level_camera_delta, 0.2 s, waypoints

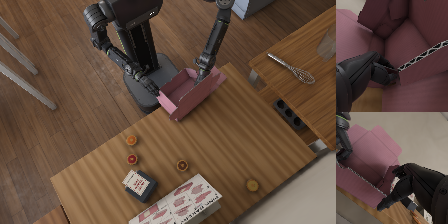R -170 1261 618, 52 62 -59, 41 -79 -46, 81, tips 13 -10 103, 19 91 104, 2 89 105, -10 90 102, -23 88 86. L 66 1328 657, 9 99 -13, 50 7 86, 0, tips 10 -33 103, 17 -42 104, 2 -43 104, -10 -43 101, -23 -44 91. Base. Camera 2122, -8 93 37, 100 9 0

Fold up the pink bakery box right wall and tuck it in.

R518493490513500511499t500500500i499499501m502501500r500500500l500500501 L500515503502500500500t508465477i500519489m502508496r500501499l499500500 B500500500
